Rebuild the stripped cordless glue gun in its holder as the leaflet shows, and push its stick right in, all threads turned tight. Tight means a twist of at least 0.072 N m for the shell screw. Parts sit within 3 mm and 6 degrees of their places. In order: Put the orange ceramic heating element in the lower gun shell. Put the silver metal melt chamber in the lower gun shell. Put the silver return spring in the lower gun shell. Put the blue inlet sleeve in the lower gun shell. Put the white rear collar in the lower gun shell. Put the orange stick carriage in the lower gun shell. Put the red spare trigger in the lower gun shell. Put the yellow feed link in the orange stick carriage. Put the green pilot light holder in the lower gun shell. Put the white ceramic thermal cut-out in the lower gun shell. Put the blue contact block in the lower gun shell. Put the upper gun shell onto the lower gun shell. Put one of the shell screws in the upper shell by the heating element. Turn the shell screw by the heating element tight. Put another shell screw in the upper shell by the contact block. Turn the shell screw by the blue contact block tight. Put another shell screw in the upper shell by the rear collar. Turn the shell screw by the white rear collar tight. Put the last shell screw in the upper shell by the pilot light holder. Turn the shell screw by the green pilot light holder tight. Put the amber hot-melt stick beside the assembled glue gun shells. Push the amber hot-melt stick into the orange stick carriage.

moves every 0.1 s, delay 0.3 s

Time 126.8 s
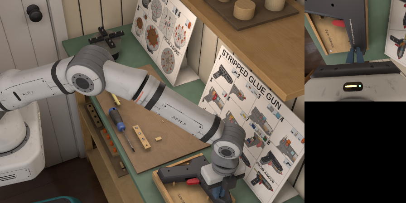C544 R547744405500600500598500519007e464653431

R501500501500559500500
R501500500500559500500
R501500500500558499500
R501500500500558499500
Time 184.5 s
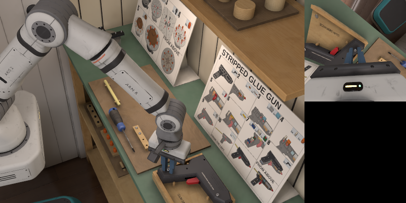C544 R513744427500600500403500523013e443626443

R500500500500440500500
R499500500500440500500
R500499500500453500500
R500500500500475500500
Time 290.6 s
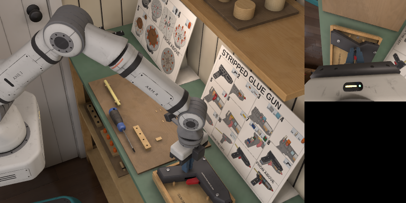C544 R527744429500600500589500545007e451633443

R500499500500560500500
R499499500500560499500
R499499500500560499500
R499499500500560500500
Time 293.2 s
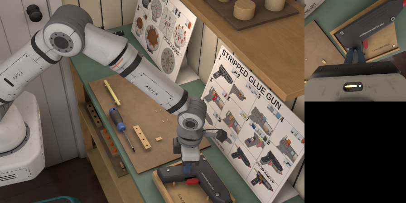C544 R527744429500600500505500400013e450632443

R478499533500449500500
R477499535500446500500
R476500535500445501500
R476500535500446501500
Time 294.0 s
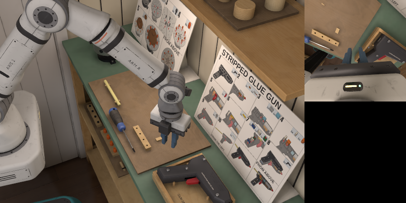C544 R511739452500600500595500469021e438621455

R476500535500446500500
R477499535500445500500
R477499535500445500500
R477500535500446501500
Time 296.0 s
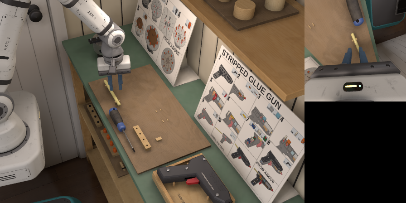C544 R465747521500600499404500472021e420615487

hold
hold
R500500500
hold
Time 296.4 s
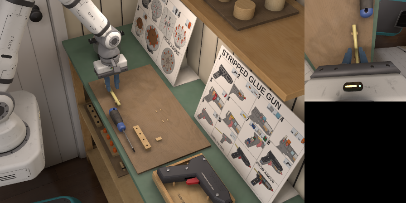C544 R463750524500600500410500457021e420616489

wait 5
R499506499
R499512499
R499515499500499500500
R499514499
R498509499
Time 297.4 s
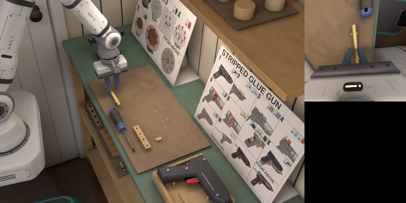C544 R463752524500600500410500457021e421617490

R499503499
hold
hold
hold
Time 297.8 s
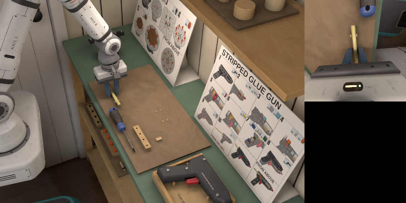C544 R462756523500600500410500456021e424619491

R500500500500500500478
hold
hold
hold
hold
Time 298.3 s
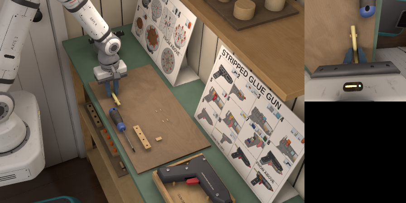C544 R463756523500600500410500456010e424619491

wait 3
R501486499
R504473496
R514463486
R525466474
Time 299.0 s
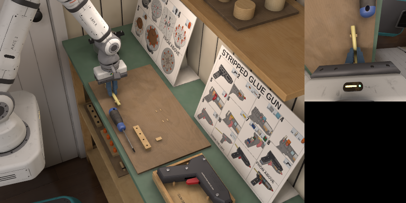C544 R463755523500600500410500456009e423618491

R537477464
R542489458
R545497455
R545500454
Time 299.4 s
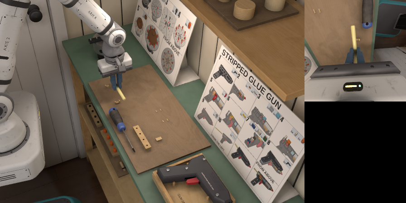C544 R472742514500600501410500456009e419613481

R545501454499501499500
R546501454
R546500454
R546500454
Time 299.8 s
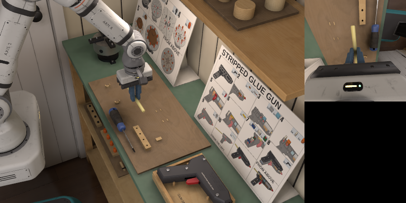C544 R490741496500600501410500457009e428616474

R546501455
R546503455
R543511457
R539519460
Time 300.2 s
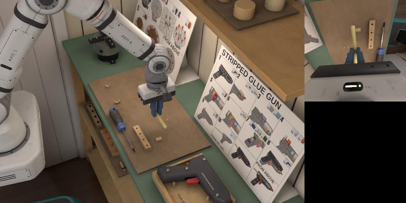C544 R511741475500600500410500457009e438621466

R531523469
R522520479
R511512490
hold
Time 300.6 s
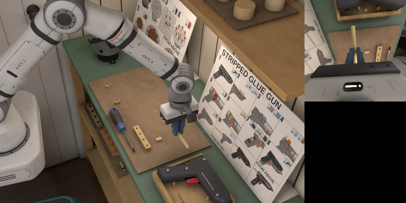C544 R524747461500600500410500457009e451631459

R500500500500501500500
hold
hold
hold
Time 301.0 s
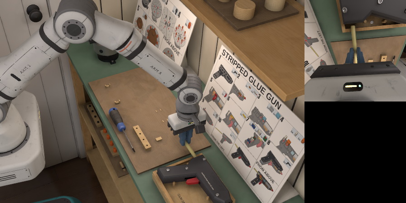C544 R527750459500600500410500457009e453634458

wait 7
R501500495500498500500
R502500490
R504500487500498500500
R504500488
R503500493
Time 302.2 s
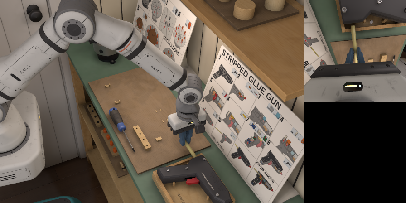C544 R527750457500600500410500456009e454634457

R501500497
hold
hold
R504500490
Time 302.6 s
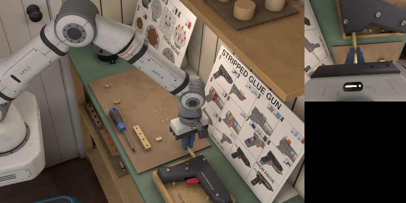C544 R529750454500600500411500455009e454635455

R509500481
R511500476
R510500479
R506499488
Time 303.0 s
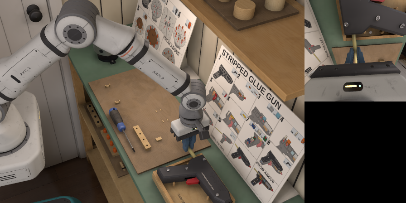C544 R530750450500600500411500455009e455636453

hold
R500500499
hold
hold
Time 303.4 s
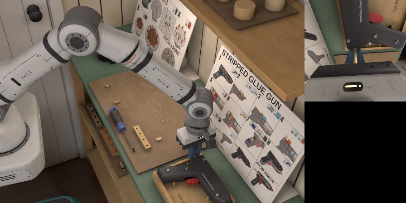C544 R533750445500600500411500455009e457638451

hold
R500500501500500500510
R500500500500500500508
hold
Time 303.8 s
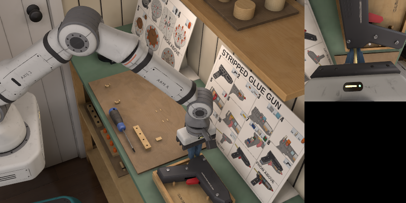C544 R533750444500600500411500455009e457638450

hold
hold
hold
hold
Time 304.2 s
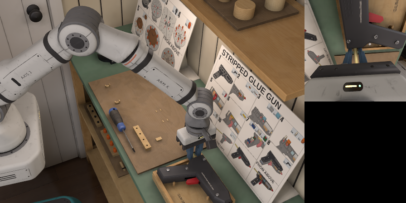C544 R533750444500600500411500455017e457638450

hold
R493500513
R487501526
R485501532
R488500527
R492500516
hold
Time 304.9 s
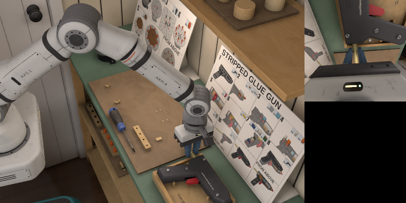C544 R530751451500600500411500455017e455635454

hold
hold
R500500500
R500500500500500500483
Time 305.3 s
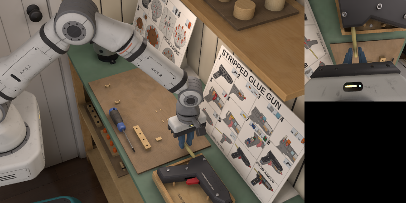C544 R527751457500600500411500455017e454634457

hold
hold
hold
hold
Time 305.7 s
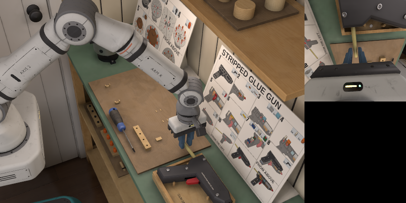C544 R527751457500600500411500455010e454634457

hold
R502498496502500501500
R505497490504500502500
R508497483
R509499480
R508500482
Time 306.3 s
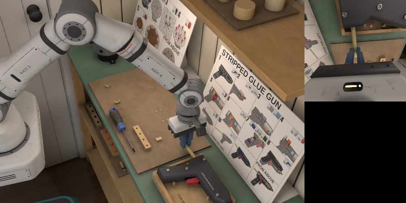C544 R528750456499600502411500455009e455635455

R507500485
R505500488
R504500491
R502500494
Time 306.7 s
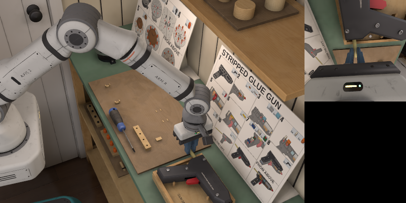C544 R531750449498600504411500455009e457637451

hold
hold
hold
R500500500500500500511
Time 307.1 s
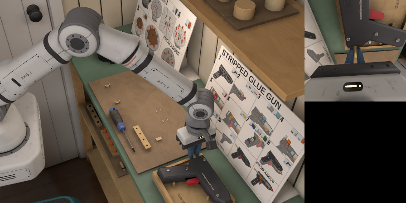C544 R533750445498600504411500455009e457638450

hold
hold
hold
hold
hold
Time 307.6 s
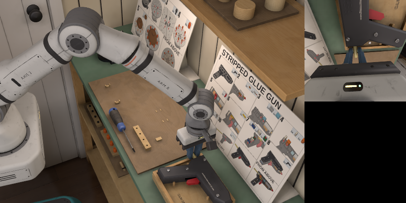C544 R533750445498600504411500455020e457638450

R500496500
R500481500
R500464499500500500530
R500456500
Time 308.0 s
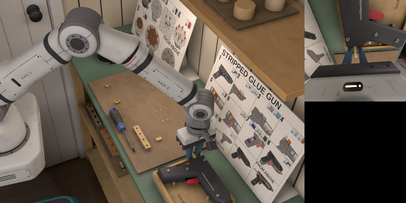C544 R533750445498600504411500455020e457638450

R500461500
R500477500
R500491500
hold
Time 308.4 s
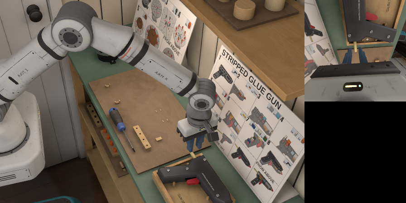C544 R533736445498600504411500455026e452632450

hold
hold
hold
hold
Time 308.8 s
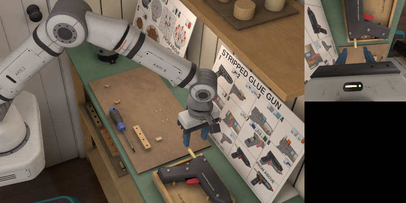C544 R533732445498600504411500455050e451632450

hold
hold
hold
hold
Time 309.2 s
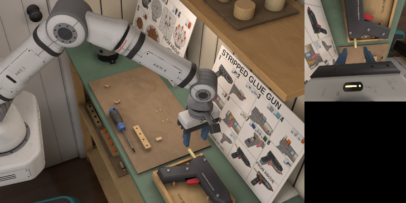C544 R533732445498600504411500455050e451632450

hold
hold
hold
hold
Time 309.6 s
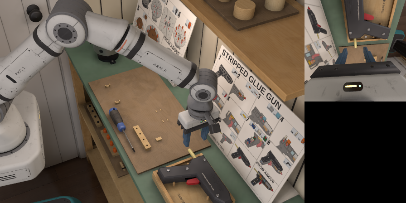C544 R533732445498600504411500455050e451632450

done
